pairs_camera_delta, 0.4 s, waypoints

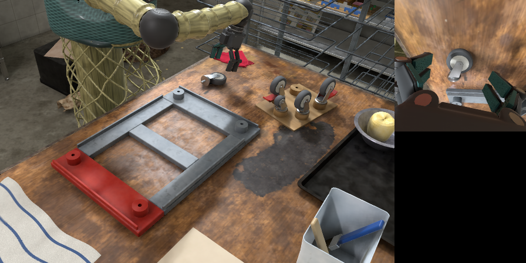R 105 -279 1594, -29 83 48, 50 56 -66, 112. Base. Camera 876, 4 -77 -63

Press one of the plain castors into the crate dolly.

position x=-17 y=+51 z=+33 rotation rx=+1.4 ry=+0.2 rz=+0.7 grip=-24 | base forward=+0 left=+0 turn_left=+0.0
